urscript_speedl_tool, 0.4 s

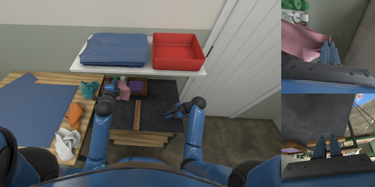R 177 705 318, -60 80 3, -5 0 -100, 15. L -154 517 454, 5 27 96, 1 -96 27, 3. Head 3 54. Camera 794, 0 81 58, 100 0 0

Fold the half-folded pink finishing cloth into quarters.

speedl(in_tool([0.000, 0.000, 0.000, 0.00, 0.00, 0.00]), a=5) # right
rq_move(213) # right
speedl(in_tool([0.006, -0.002, 0.014, 0.00, 0.00, 0.00]), a=5) # left
rq_move(255) # left
set_head([0.00, 0.00])
